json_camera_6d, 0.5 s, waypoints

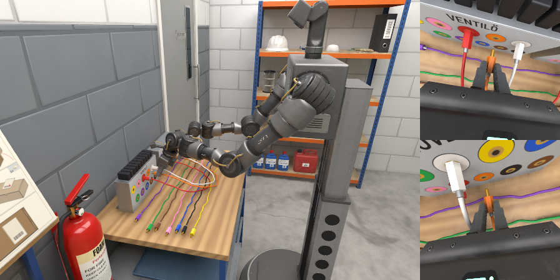R -181 100 1560, -45 77 45, 23 -39 89, 15. L -248 159 1273, -45 77 45, 22 -39 89, 15. Base. Camera 771, 0 -92 -40
{"right": {"position": [-0.181, 0.100, 1.560], "rotation": [-0.865, -0.502, 0.002, 0.226, -0.386, 0.894], "gripper": 0.015}, "left": {"position": [-0.248, 0.159, 1.273], "rotation": [-0.862, -0.506, -0.003, 0.224, -0.387, 0.895], "gripper": 0.015}, "base": [0.000, 0.000, 0.000]}

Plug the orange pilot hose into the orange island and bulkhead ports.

{"right": {"position": [-0.205, 0.098, 1.566], "rotation": [-0.865, -0.503, 0.002, 0.227, -0.387, 0.894], "gripper": 0.000}, "left": {"position": [-0.273, 0.156, 1.277], "rotation": [-0.862, -0.506, -0.003, 0.224, -0.387, 0.895], "gripper": 0.000}, "base": [0.000, 0.000, 0.000]}
